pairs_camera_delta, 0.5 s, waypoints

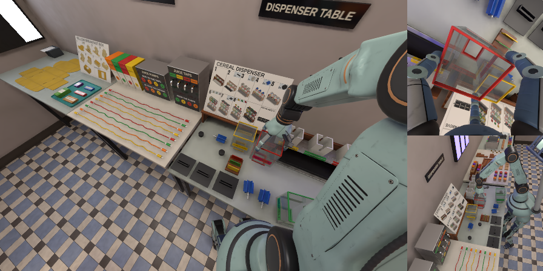R 302 31 633, 0 60 80, -89 -37 28, 123, tips 0 -70 147, 60 34 147, -61 34 147. Base. Camera 720, 0 -58 -81

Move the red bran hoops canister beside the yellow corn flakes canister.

position x=+0 y=+15 z=+20 rotation rx=+0.1 ry=+0.1 rz=-0.1 grip=-15 thumb thumb_x=+0 thumb_y=+10 thumb_z=+1 index index_x=-16 index_y=-8 index_z=+2 middle middle_x=+16 middle_y=-8 middle_z=+3 | base forward=+0 left=+0 turn_left=+0.0
